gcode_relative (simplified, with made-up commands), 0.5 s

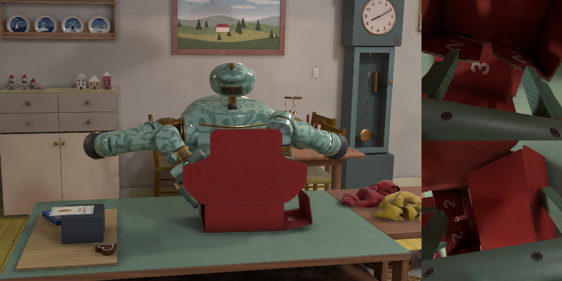R 584 -142 108, 47 55 -69, -4 -77 -64, 110. L 571 71 91, -1 -1 -100, -100 3 1, 76. Base. Camera 2117 -384 545, -97 16 -18, 16 99 1

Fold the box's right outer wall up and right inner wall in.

T1 G91 G1 X-0.1 Y0.3 Z0.2 A0.4 B0.1 C-0.1 S82.3
T2 G91 G1 X0.0 Y0.0 Z0.0 A0.0 B0.0 C0.0 S75.9
